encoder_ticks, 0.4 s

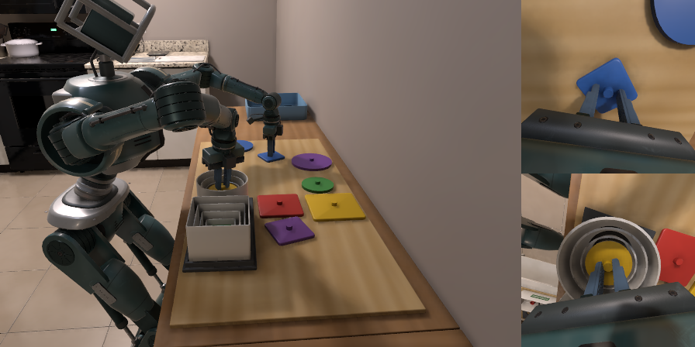R joints 113 18 -113 115 -69 62 -44, 331 -6 116, -10 11 -99, 76 65 0, 16. L joints 98 75 -114 92 92 -74 11, 429 464 37, 0 0 -100, 10 100 0, 32. Torso joints 324. Base. Camera 570 -1016 625, -11 90 -42, 99 12 0
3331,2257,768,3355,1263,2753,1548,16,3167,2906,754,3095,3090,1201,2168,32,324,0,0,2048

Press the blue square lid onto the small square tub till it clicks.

3306,2248,747,3351,1231,2730,1556,8,3164,2902,753,3091,3091,1205,2167,9,324,0,0,2048
